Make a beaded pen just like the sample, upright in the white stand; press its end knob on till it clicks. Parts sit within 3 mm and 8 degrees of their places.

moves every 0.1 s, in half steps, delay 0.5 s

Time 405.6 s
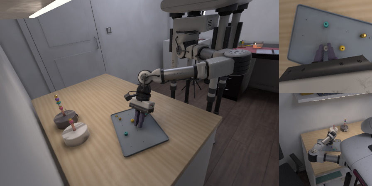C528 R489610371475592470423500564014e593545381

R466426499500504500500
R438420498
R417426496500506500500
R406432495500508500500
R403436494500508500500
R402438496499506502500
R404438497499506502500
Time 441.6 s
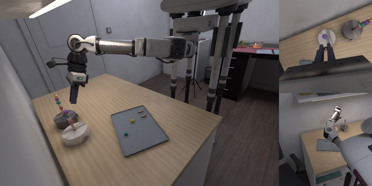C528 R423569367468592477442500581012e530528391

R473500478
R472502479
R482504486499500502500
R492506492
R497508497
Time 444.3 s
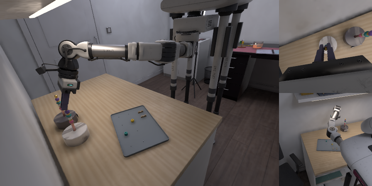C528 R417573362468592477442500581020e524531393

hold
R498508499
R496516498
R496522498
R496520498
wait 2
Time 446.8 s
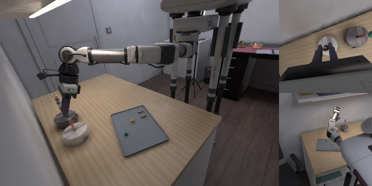C528 R417578362468592477442500581018e523533393

hold
R504500502
R507500503
hold
hold
R499500502
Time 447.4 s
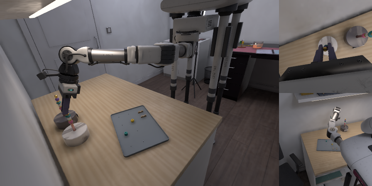C528 R417578362468592477442500581017e523533393

hold
hold
hold
hold
R500500500500500500517
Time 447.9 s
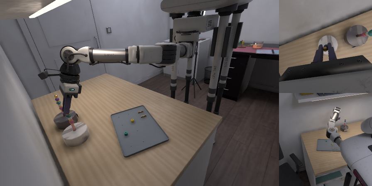C528 R417578363468592477442500581017e524533393

hold
hold
hold
hold
hold
hold
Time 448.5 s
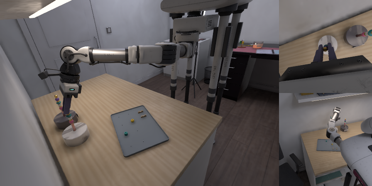C528 R417577363468592477442500581017e524533393

hold
R500476500
R500448504500502500512
R503426523499504502500
R508424542499504502535
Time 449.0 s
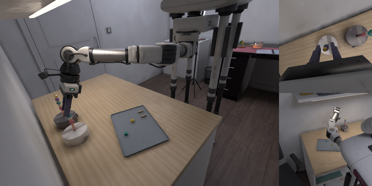C528 R417577363468592477442500581034e524533393

R513434566499506502500
R514448580499510502540
R513462573497510501529
R509474556499506502500
R507486531500504500500
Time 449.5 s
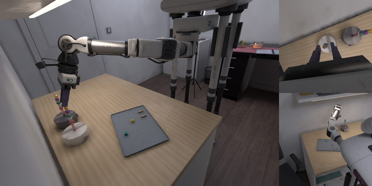C528 R418565367466591477444500583037e525526394

hold
hold
hold
hold
hold
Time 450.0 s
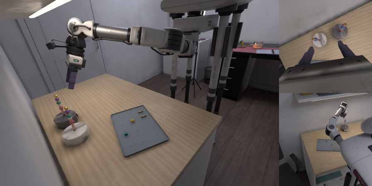C528 R421555383464590478449500586081e530520393

hold
hold
hold
hold
hold
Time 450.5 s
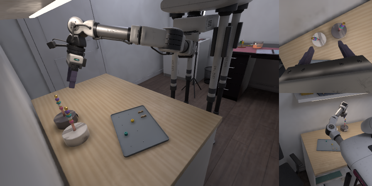C528 R421555383464591478449500586081e530520393

hold
hold
hold
hold
hold
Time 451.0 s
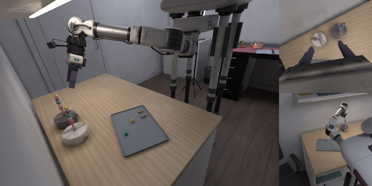C528 R421555383464591478449500586081e530520393

done
